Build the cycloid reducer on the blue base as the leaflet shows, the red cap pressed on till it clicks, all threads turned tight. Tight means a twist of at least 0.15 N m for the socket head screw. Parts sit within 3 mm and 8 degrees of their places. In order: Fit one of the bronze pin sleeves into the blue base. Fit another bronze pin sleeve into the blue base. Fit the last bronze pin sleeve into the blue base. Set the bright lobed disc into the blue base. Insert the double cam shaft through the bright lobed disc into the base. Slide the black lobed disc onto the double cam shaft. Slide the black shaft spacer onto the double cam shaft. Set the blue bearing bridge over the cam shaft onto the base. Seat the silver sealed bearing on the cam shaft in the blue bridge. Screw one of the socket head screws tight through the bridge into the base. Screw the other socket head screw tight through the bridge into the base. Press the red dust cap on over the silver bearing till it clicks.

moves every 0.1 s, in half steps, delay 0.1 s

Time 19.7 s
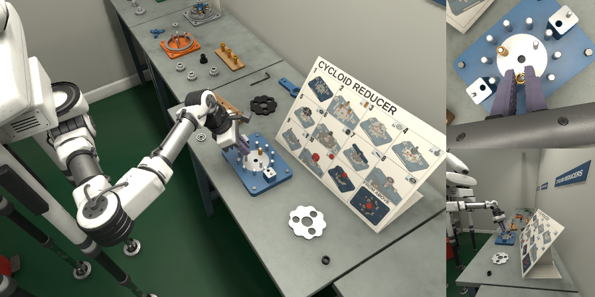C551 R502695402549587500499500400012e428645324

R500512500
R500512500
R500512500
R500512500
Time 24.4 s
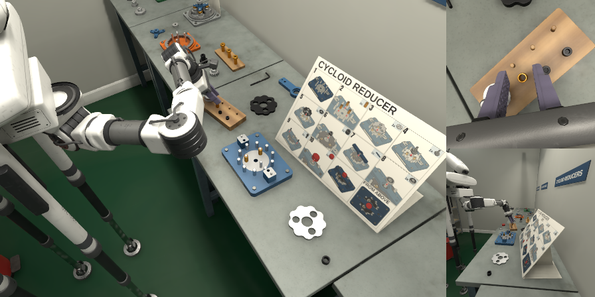C551 R479697465548587508517500401031e465638372

R498524500
hold
R500504500
R502500500500500500469
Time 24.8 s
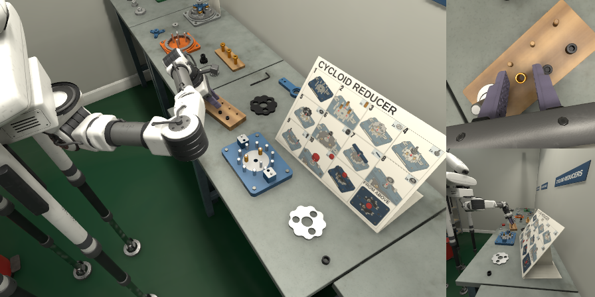C551 R479702465548587508517500402031e466640372

hold
hold
hold
hold
hold
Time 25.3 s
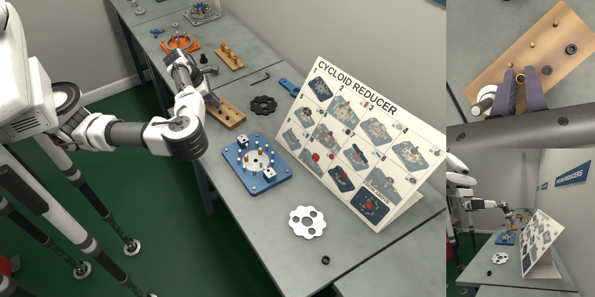C551 R479702465548587508517500402012e466640372

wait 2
R500480498500504500500
R503460493500510500500
R514444470500518500500
R527440443500526500500e475462462
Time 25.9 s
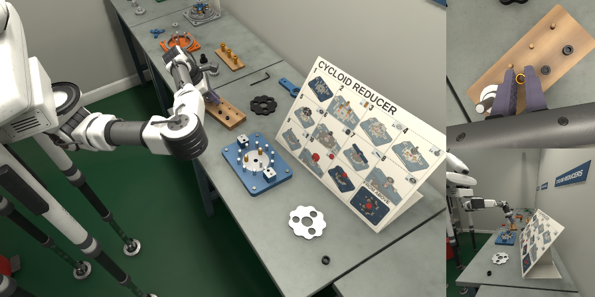C551 R479699464548587507514500401011e466639372

R538450418500532500500
R543468407500532500500
R548486400500532500500
R549494397498534500500
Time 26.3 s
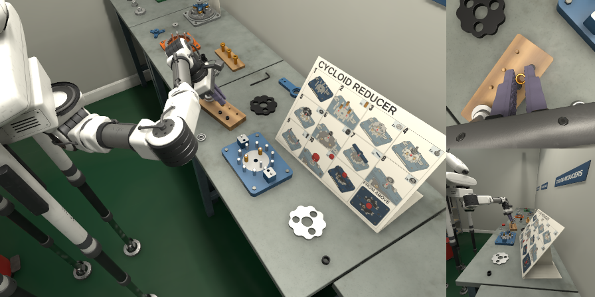C551 R486689450548587498494500400011e460633362

R547498396498534500500e461496441
R547500398500532500500e460496445
R547500398500532500500e460500449
R549500397500534500500e464504455
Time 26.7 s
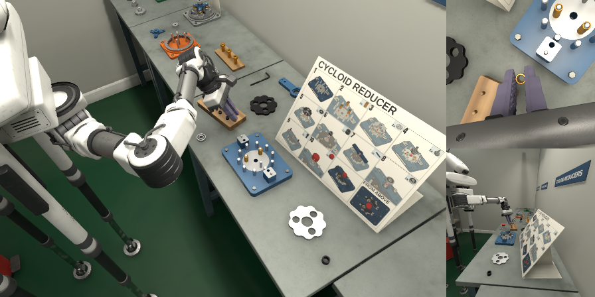C551 R496688429546588486472500404011e452633349

R547502398498534500500e467504460
R548504400498532498500e470504466
R544510402500530498500e473510471
R542516411500530500500e478510476
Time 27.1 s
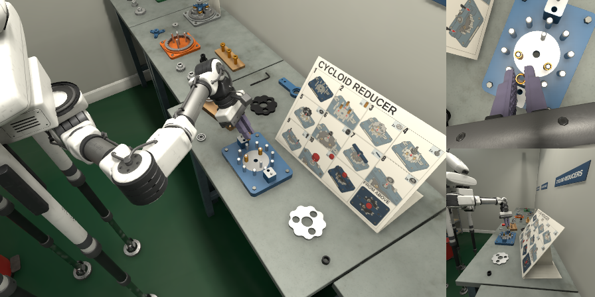C551 R505688408542588476450500413011e445635340

R531522434500524500500
R518526461500516500500
R507518484
hold
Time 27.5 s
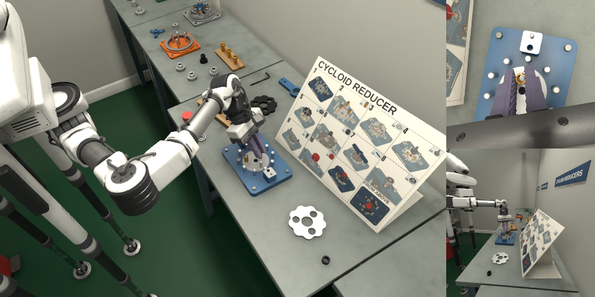C551 R512693394537588469436500423011e442637337

R500500500
hold
hold
R500504500498500500500
R500510500
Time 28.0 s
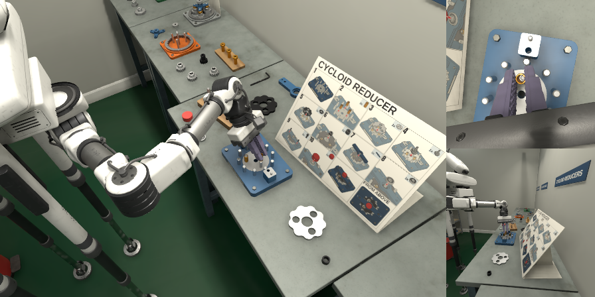C551 R512694394537588469436500423011e442638337

R500512502
R498512502500502498500
R498512500
R500512500500500500500
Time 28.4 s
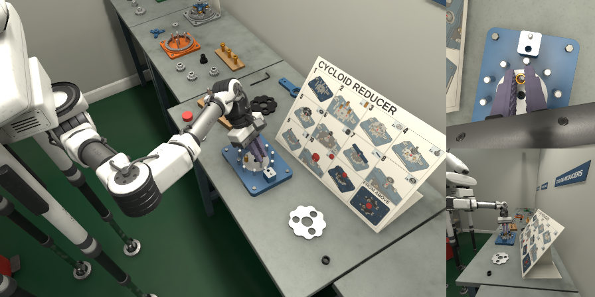C551 R512696394537587468435499424011e443638337

R502512500
R500514500
R500512500
R500512500
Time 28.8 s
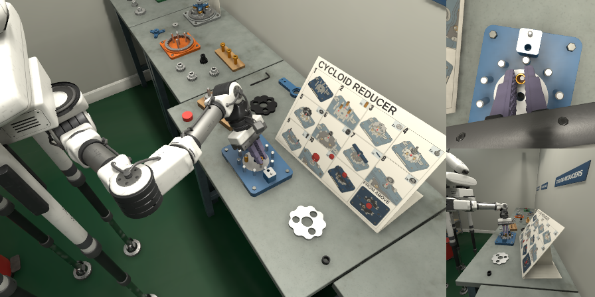C551 R512699394537587468435499424011e443640337

R500512500
R500512500
R500512500
R500512500
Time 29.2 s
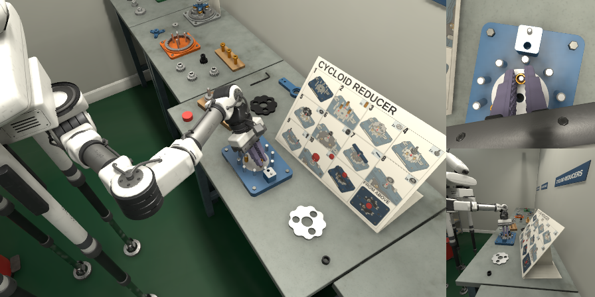C551 R512701394537587468435499424011e443641337

R500512500
R500508500
hold
hold
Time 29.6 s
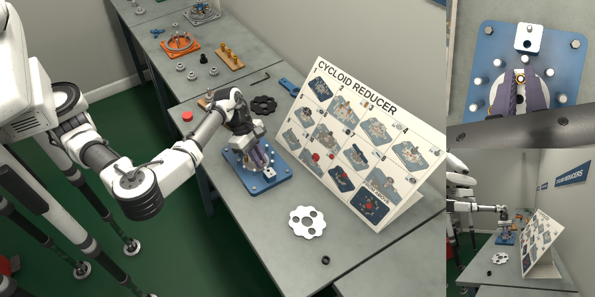C551 R512703394537587468435499424011e443642337

R500502500500500500510
R500502500500500500506
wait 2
R500494500
R500476500
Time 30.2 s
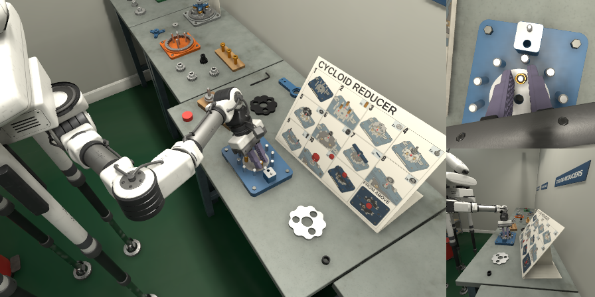C551 R512703394537587468435499424017e443643337

R503460493502502502500e494478499
R512448479505510505500e491474498
R524448458510516510500e491480498
R536464439513522514500e490496492
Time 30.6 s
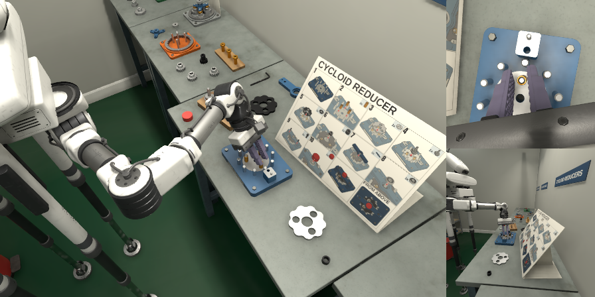C551 R513696392535588468433500425017e442639336

R545484423516526515540e494508493
R549498416517528515540e499514496
R549504416519528514540
R549506416521528514540
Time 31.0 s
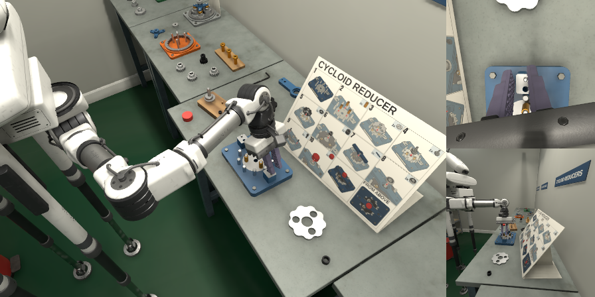C551 R521692378520594473422499438017e441640335

R549510416521528512540
R550516418521528512540e522522516
R547524422521528510540e525524519
R540538430520528508540e527530521
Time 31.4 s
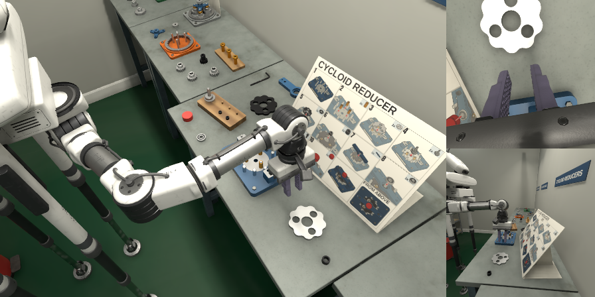C551 R531694361507599486411500454033e444645337

R533548444518524506540e525532521
R521548467513518503540e517528515
R509536486509512502535
R501520496
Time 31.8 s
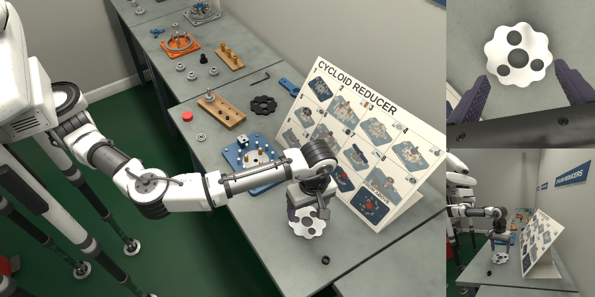C551 R538702350500600498405500470089e449651341

R500506498502502500500
R500500500
hold
R502504502
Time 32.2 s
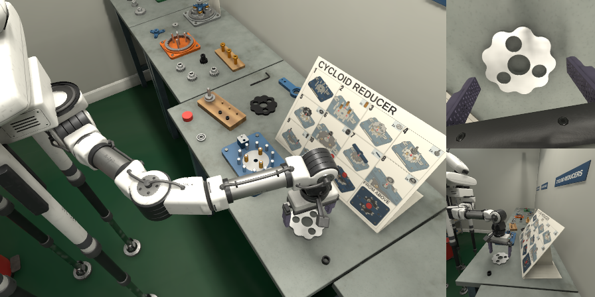C551 R538705349500600500404500473109e449652341

R502520502500502500500
R502536502
R500538500500502500500
R500530500
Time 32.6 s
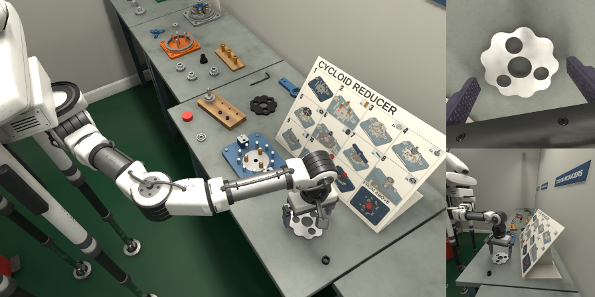C551 R539708349500600501404500474109e449654341

hold
hold
R500500500500500500480
R500500500
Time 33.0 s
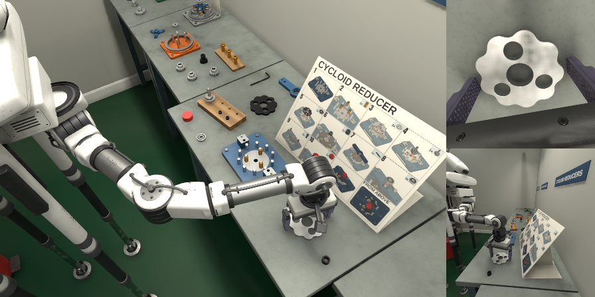C551 R539712349500600501403500474109e449657341

hold
hold
hold
hold
hold
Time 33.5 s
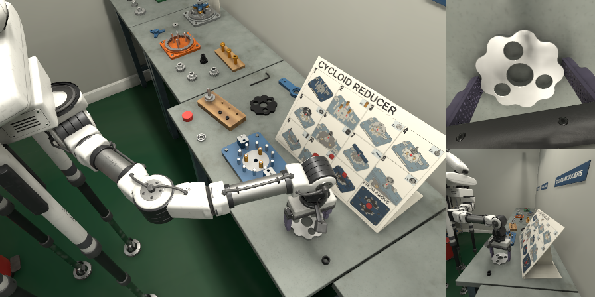C551 R539712349500600501403500474100e449657341

hold
R500482500
R498460502
R491430516500498498500e490460492
R479412533500494498500e485452487
R467418556500492500500e485458487
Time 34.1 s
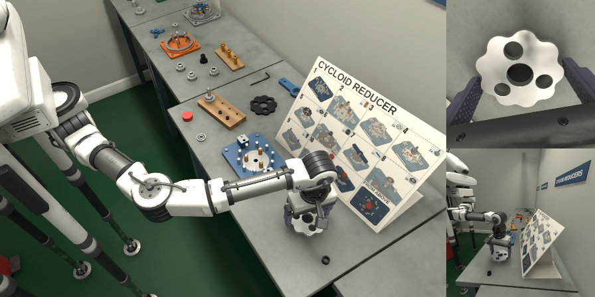C551 R538708350500600501403500474100e449653341

R456438573500490502500e483476485
R449462587500488502500e480482484
R444476592500486500500e484492485
R443488594500486500500e490496490
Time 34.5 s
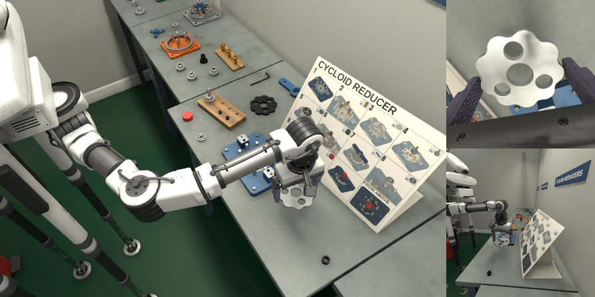C551 R530693364500600500406500467100e445647337

R443496596500486502500e495500495
R443500596500488502500
R443504596500490500500e505500505
R444510592500492500500e505502505
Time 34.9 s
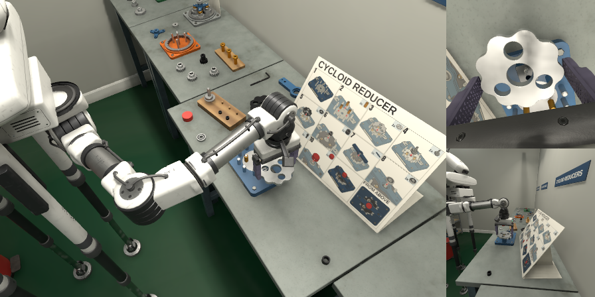C551 R519692383500600500409500459100e443647336

R449514585500494502500e508506507
R463520563502494502500e510510508
R478524540
R491516516
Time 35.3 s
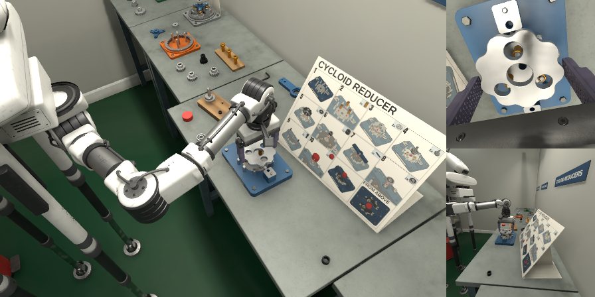C551 R509695399500600500411500454100e445648337

hold
hold
hold
R500500500
R500504500
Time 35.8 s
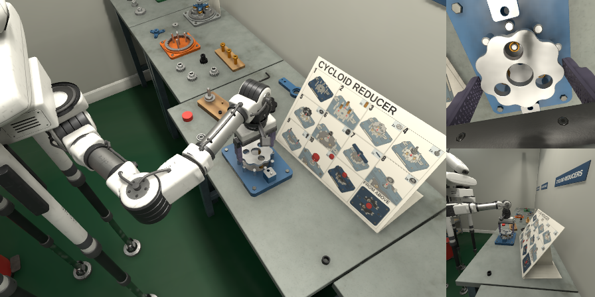C551 R508697401500600500411500454100e445649338

R500508500
R500510500
R500510500
R500508500
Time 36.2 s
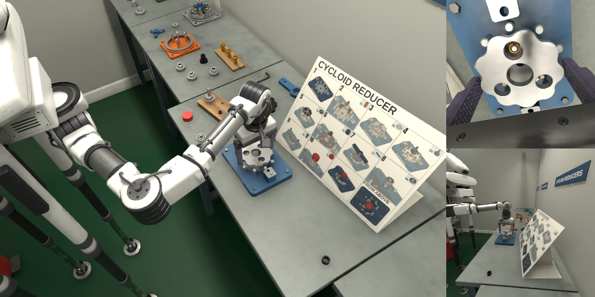C551 R508699402500600500411500454100e445650338

R500508500
R500508500
R500510500
R500510500
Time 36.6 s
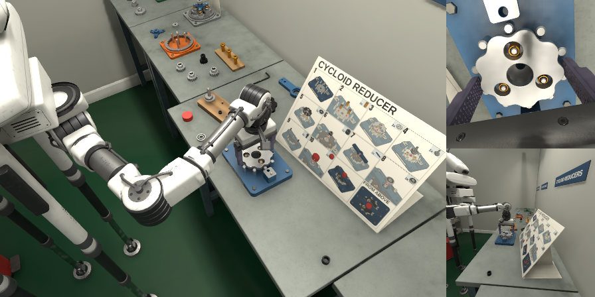C551 R508701402500600500411500454100e445651338

R500510500
R500508498
R500508498
R500510500
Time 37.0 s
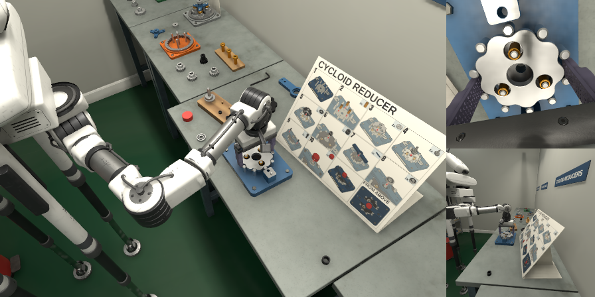C551 R508704402500600500411500454100e445653337

R500510500
R498510500
R498508500
hold
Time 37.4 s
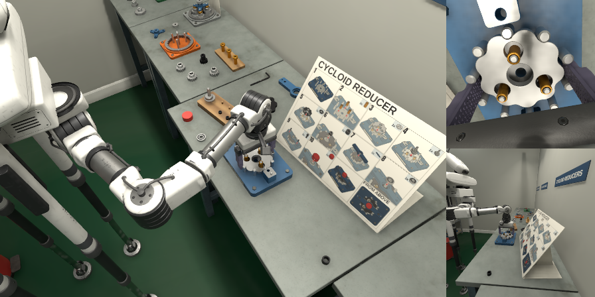C551 R508707401500600500411500454100e445654337

hold
R500502500500500500510
R500502500500500500505
hold
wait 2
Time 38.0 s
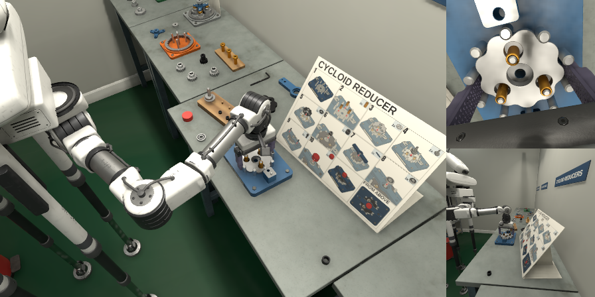C551 R508707401500600500411500454102e445655337

hold
R500496500
R500484500e498484498
R500472500
R500462500
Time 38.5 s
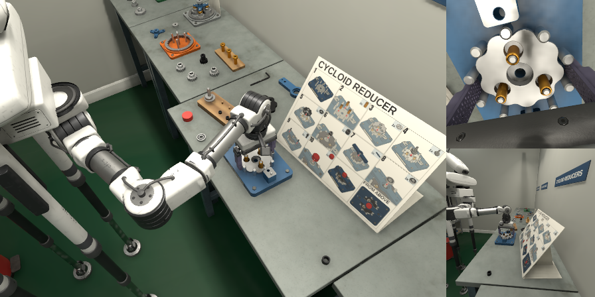C551 R508706401500600500411500454105e445654337

R500454502498498500500
R497436507496488499500
R492422518495478497500e509454514
R477420544493466495500e512450520
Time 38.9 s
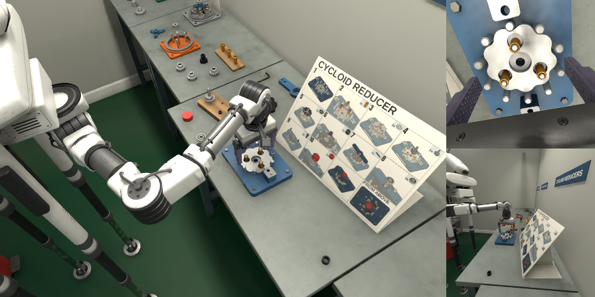C551 R508697402500600499413499451105e446649338

R466430569490454492460e518452529
R457452587490442490460e524464536
R455472596489432486460e526476537
R452488598490420482460e526486537
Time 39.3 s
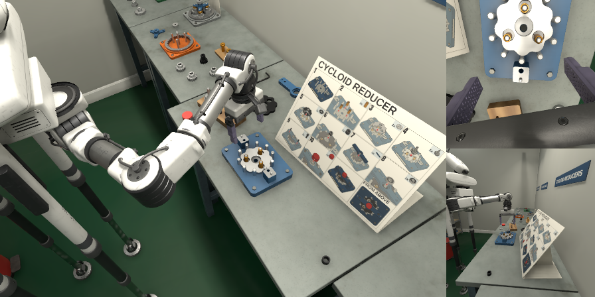C551 R501683414507600494432500427097e449639344

R452494598491412479460e524492534
R453498596493410479462e520500526
R453500594497408476500e517506523
R451502596503408475500e516520519
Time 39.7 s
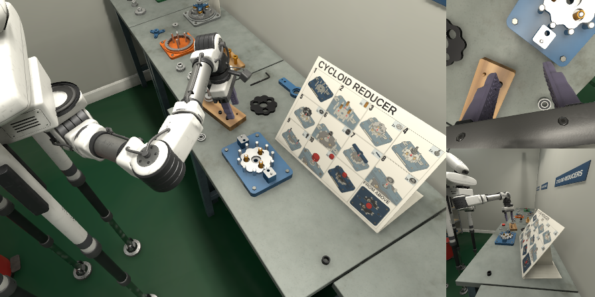C551 R492681434524597496484500401048e454637351

R450500601505410476500e518524519
R449502607508416480500e522526526
R448504609509426484500e526524537
R447510607510440488500e531524547
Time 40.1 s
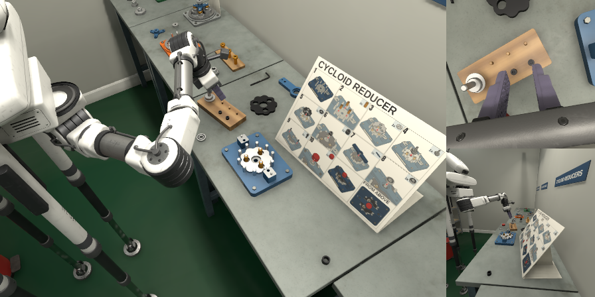C551 R482681454535592518546499411030e458641355

R451516596510452492500
R464524569507468494500
R480526541505480497500
R494518518
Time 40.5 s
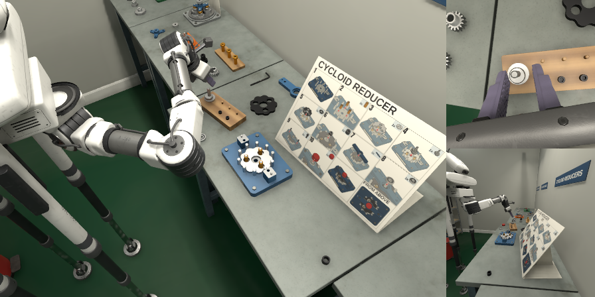C551 R472684473532588535574500433030e464646365

hold
R500500500
hold
R500504498
R502518498498500500500
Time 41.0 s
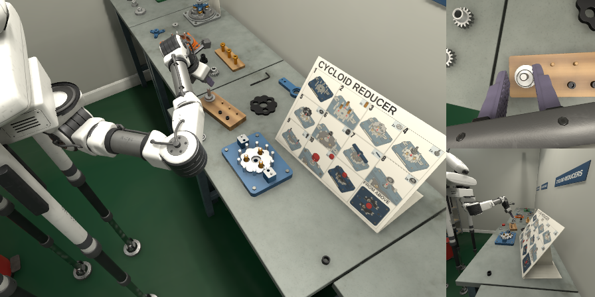C551 R471686476531587538576500435030e464648366

R502532500
R500536500
R500532500
R500528500
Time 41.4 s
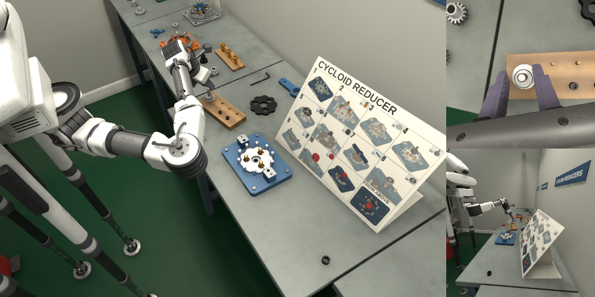C551 R472691476531588537576500435030e465651365

R500524500
R498516500
hold
hold
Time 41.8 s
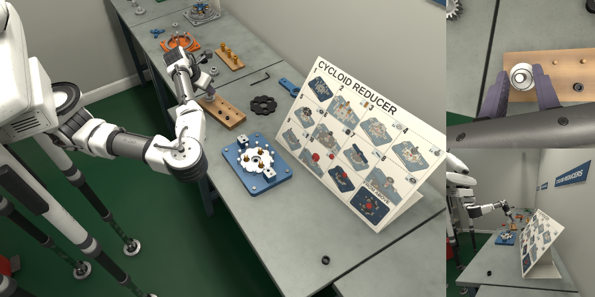C551 R472696476531588537576500435030e465653365

R500500500500500500470
hold
hold
hold
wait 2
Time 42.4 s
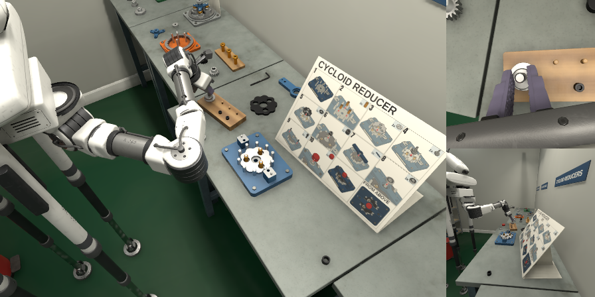C551 R471696476531588537576500435011e465653365

hold
hold
R500486500
R500472500e500480498
R502454500e498468502
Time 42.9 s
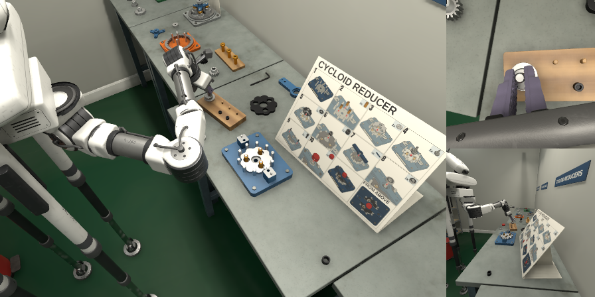C551 R471695476531588537576500435011e465653365

R505446493500504500500
R519450463500514500500
R535460427500526500500
R547474404500536500500
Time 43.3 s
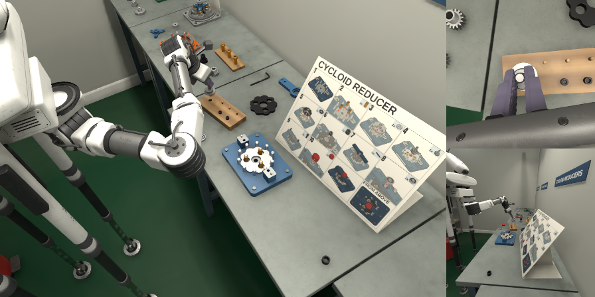C551 R474685471533588535572500431011e464647364

R551486397500546500500e457486432
R551496397500558500500
R553498394500568500500
R553500393500576500500
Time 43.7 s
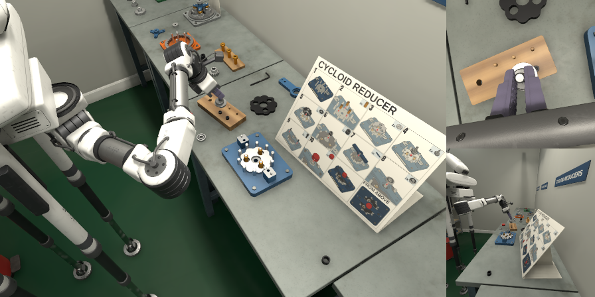C551 R483683453542588524549500413011e455645350

R554500392498582500500e478476476
R553500393498582500500e482476481
R553498394500578498500e482480483
R553502394500568498500e479488480
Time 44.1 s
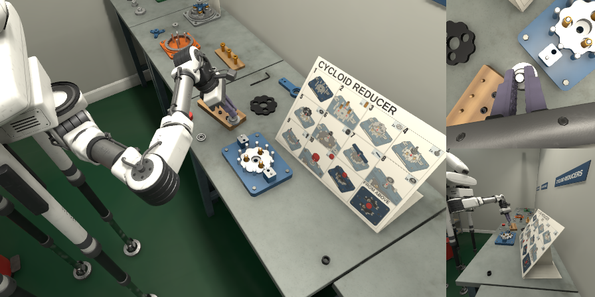C551 R495683428548588495490500401011e450641344

R551504397498558500500e479494478
R548510402498546500500e478504476
R545516413500534500500e478510476
R531524436500522498500e484514481
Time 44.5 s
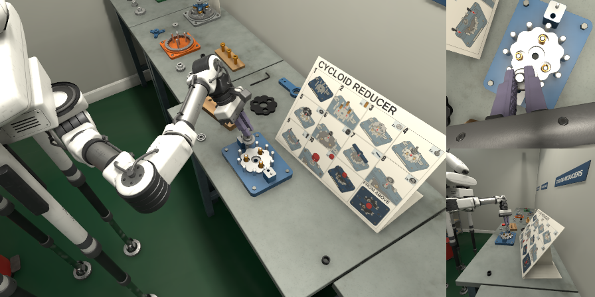C551 R505684408542588477453500412011e446641340

R518526461500514498500e492514490
R507518486e497506497
R503506495500502500500
hold
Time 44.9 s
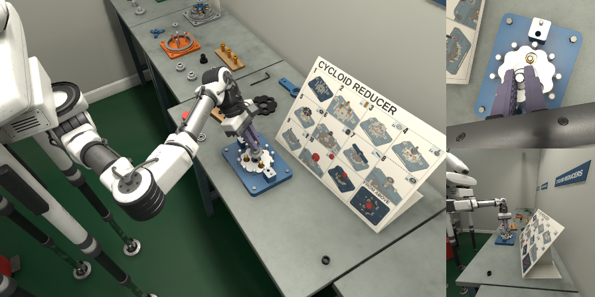C551 R509689401541587473446500416011e444643337

hold
R498500502
R498504502
R500508500
R500510500
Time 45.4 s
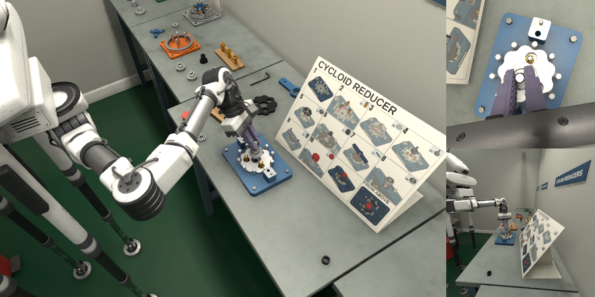C551 R508689401541587473445500416011e444643337

R500512500
R500512500
R500512500
R498510500
